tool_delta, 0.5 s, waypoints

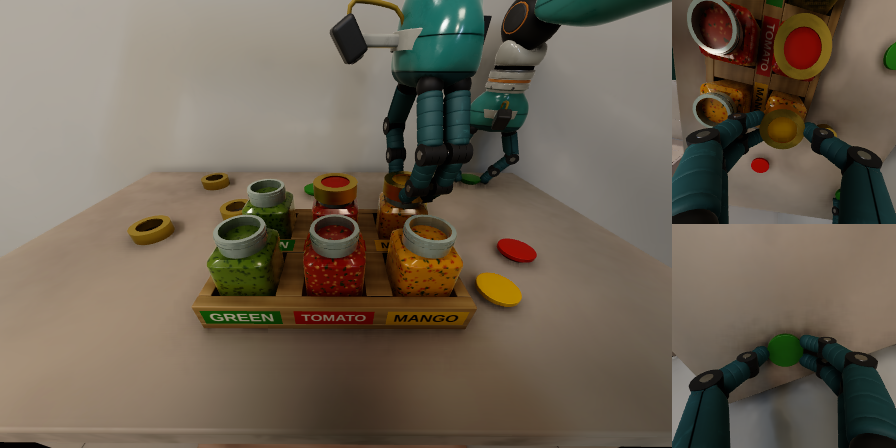R 277 178 432, -1 100 3, -93 -2 37, 32, tips 0 -25 145, 12 25 146, -12 25 146. L 78 99 232, 0 100 0, -17 0 99, 39, tips 0 28 145, 12 -28 146, -12 -28 146. Base. Head 0 35. Camera 194, 0 57 82, 100 0 0

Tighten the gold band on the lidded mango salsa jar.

R500500502500500500485t500509498i500491498m500493498 L499499501500500626485t500467486i500526492m500527491
